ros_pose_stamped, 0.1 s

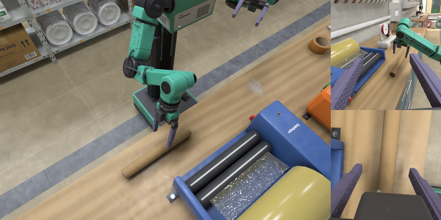R 469 -420 972, 22 -31 -93, -97 0 -23, 80. L 338 61 1201, 43 -90 -7, -90 -43 1, 80. Camera 732 -637 1750, -38 33 -86, 59 81 4
right_pose: {position: {x: 0.4693, y: -0.4195, z: 0.9719}, orientation: {x: 0.682, y: -0.705, z: 0.190, w: 0.031}}
right_gripper: {position: 0.0800}
left_pose: {position: {x: 0.3376, y: 0.0614, z: 1.2010}, orientation: {x: 0.620, y: -0.389, z: 0.575, w: 0.367}}
left_gripper: {position: 0.0800}

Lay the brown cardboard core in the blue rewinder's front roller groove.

right_pose: {position: {x: 0.4696, y: -0.4201, z: 0.9694}, orientation: {x: 0.682, y: -0.705, z: 0.190, w: 0.031}}
left_pose: {position: {x: 0.3377, y: 0.0614, z: 1.2008}, orientation: {x: 0.619, y: -0.389, z: 0.575, w: 0.367}}
